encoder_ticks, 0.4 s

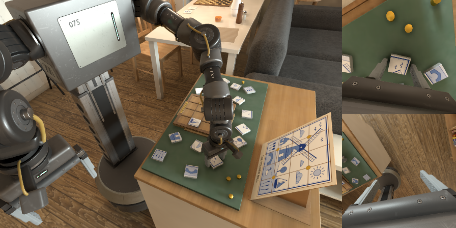R joints 131 43 -129 107 -72 25 148, 498 -359 353, 0 0 -100, 0 -100 0, 110. L joints 80 -2 -121 51 -60 11 -54, 600 85 31, 0 0 -100, -37 -93 0, 62. Torso joints 760. Base. Camera 788 -327 724, -51 51 -70, 75 66 -7
3536,2536,577,3271,1224,2327,3736,110,2959,2024,671,2623,1367,2169,1437,62,760,0,0,2048

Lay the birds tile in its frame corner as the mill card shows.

3536,2536,577,3271,1224,2327,3736,110,2959,2023,671,2622,1367,2170,1437,38,760,0,0,2048
